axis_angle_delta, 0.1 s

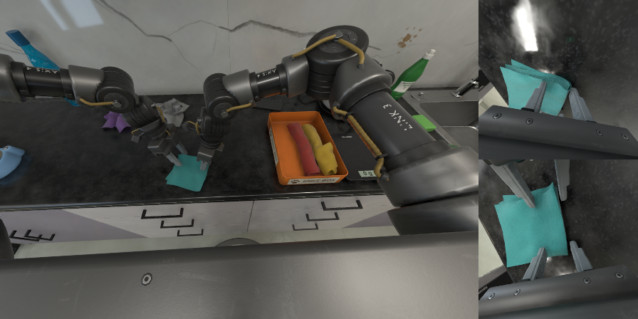R 454 104 22, 2 29 -96, 97 -23 -5, 46. L 478 199 22, -12 -28 -95, 97 -25 -5, 45. Base. Head -3 56. Camera 121 -4 522, 56 -3 -83, -5 -100 0

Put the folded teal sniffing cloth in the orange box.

right position: 0.0 0.0 -0.1; rotation: 0.12 0.67 0.73 0.1
left position: 0.0 -0.1 -0.2
base: 0.0 0.0 0.0
